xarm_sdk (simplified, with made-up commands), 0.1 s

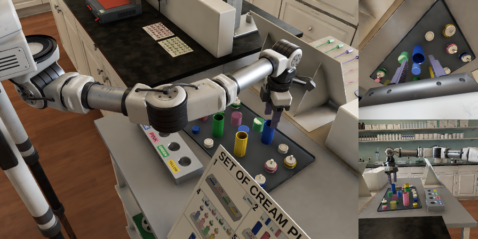R 827 -259 966, -1 0 -100, -42 -91 0, 54. Base. Camera 227 -790 1654, 34 66 -67, 87 -49 -3
arm.set_servo_cartesian([826.6, -259.3, 966.2, 180.0, 0.5, -24.9])
arm.set_gripper_position(418)
base.move(0.0, 0.0, 0.0)

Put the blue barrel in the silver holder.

arm.set_servo_cartesian([826.8, -259.9, 960.7, 180.0, 0.5, -24.9])
base.move(-0.1, -0.2, 0.0)
